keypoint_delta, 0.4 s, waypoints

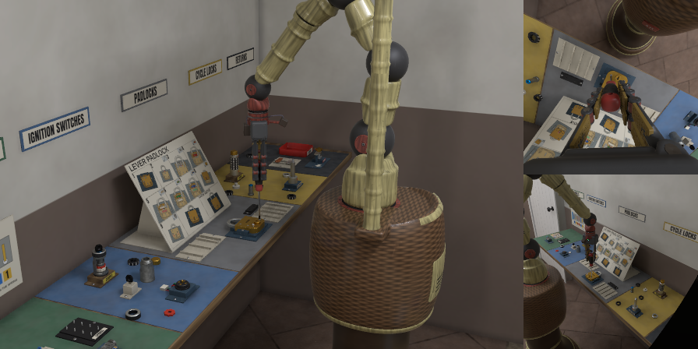R -12 692 1965, 1 100 0, 8 0 -100, 31. Base. Camera 892, 0 34 94, 100 0 0

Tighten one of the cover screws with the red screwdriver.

R502501499526501485473501515
